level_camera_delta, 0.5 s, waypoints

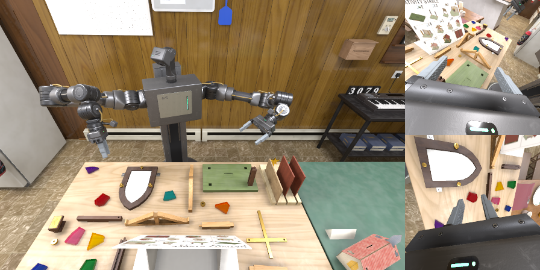R -452 631 651, 20 91 -36, 23 -40 -89, 39. L 245 589 747, -80 39 -45, -49 0 87, 110. Base. Camera 882, 1 62 79, 100 -1 0

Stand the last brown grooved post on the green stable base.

R500500500 L500500500500500500500 B500500321
